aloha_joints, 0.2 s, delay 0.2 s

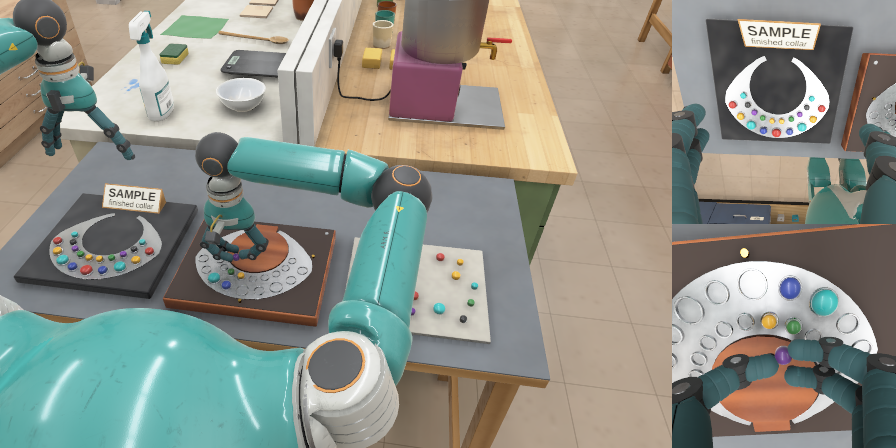R joints 118 38 -69 104 97 -95 3, 429 21 61, 0 0 -100, 2 100 0, 5, tips 0 -13 129, 12 11 131, -12 8 130. L joints 141 84 -88 92 -66 105 -50, 500 304 231, 0 0 -100, 0 -100 0, 126, tips 0 75 145, 12 -74 147, -12 -74 147. Torso joints 372. Base. Camera -206 -265 757, 73 11 -67, 15 -99 0
[2.467, 1.461, -1.529, 1.604, -1.146, 1.837, -0.866, 1.00, 0.000, 0.075, 0.145, 0.012, -0.074, 0.147, -0.012, -0.074, 0.147, 2.063, 0.670, -1.208, 1.810, 1.688, -1.663, 0.052, 0.04, 0.000, -0.013, 0.129, 0.012, 0.011, 0.131, -0.012, 0.008, 0.130, 0.372, 0.000, 0.000, 0.000]

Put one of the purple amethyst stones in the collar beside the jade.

[2.467, 1.462, -1.529, 1.604, -1.145, 1.837, -0.866, 1.00, 0.000, 0.075, 0.145, 0.012, -0.074, 0.147, -0.012, -0.074, 0.147, 2.072, 0.587, -1.237, 1.749, 1.657, -1.636, 0.017, 0.03, 0.000, -0.012, 0.128, 0.012, 0.009, 0.130, -0.012, 0.008, 0.130, 0.372, 0.000, 0.000, 0.000]
